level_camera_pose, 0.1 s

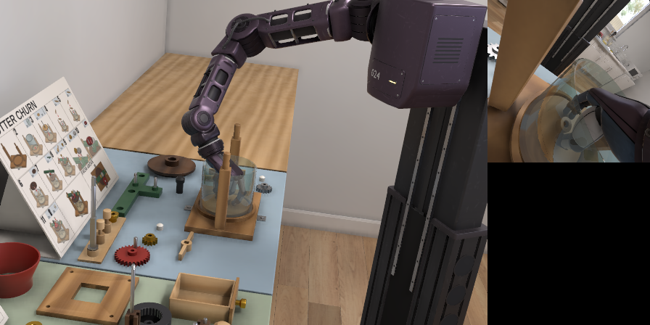R 25 666 1380, -5 100 -4, 93 3 -36, 33, tips 12 16 104, 20 62 105, 5 62 105, -9 35 50, -18 34 46. Base. Camera 710, 4 38 92, 99 -10 0
R506666595495600496593503464033t500500500i500500500m500500500r500500500l500500500 B500500500

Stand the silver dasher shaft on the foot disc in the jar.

R506666595495600496593503464034i500501500r500499505l501498503
